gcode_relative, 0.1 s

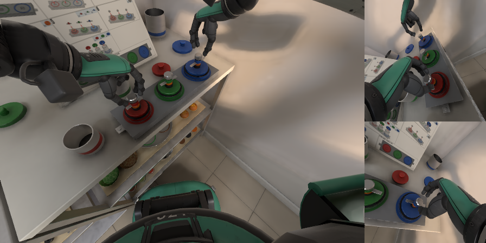R 587 -138 118, 6 3 -100, 90 43 7, 35, tips 15 22 124, 24 71 125, 7 72 125, -10 40 66, -22 39 59. L 418 85 94, 5 -6 -100, -72 69 -8, 31, tips 15 -24 124, 24 -70 125, 6 -70 125, -10 -40 66, -21 -39 59. Base. Camera 183 -11 349, 48 -10 -87, -14 -99 4

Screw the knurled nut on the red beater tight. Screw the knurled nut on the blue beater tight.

T1 G91 G1 X0.0 Y0.0 Z0.0 A0.0 B0.0 C0.0 S35.2
T2 G91 G1 X0.2 Y0.1 Z-0.4 A0.0 B0.0 C-0.4 S25.5
T2 M100 (thumb) -0.2 -3.6 -0.1
T2 M100 (index) 0.0 4.1 0.0
T2 M100 (middle) 1.0 5.1 0.0
